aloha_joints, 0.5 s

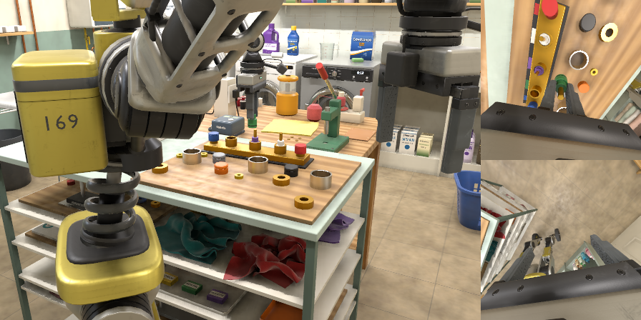R joints -9 124 21 117 -55 84 -146, 341 -317 314, 0 0 -100, 0 -100 0, 110. L joints 80 77 -77 93 88 -93 -27, 417 452 169, 0 -1 -100, -67 -74 0, 20. Torso joints 482. Base. Camera -26 -730 482, 31 89 -34, 95 -33 0
[1.392, 1.349, -1.353, 1.615, 1.539, -1.615, -0.471, 0.18, -0.152, 2.165, 0.373, 2.043, -0.967, 1.458, -2.544, 1.00, 0.482, 0.000, 0.000, 0.000]

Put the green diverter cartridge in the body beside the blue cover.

[1.300, 1.438, -1.356, 1.372, 1.548, -1.512, -0.801, 0.00, -0.152, 2.165, 0.373, 2.043, -0.967, 1.458, -2.544, 1.00, 0.482, 0.000, 0.000, 0.000]
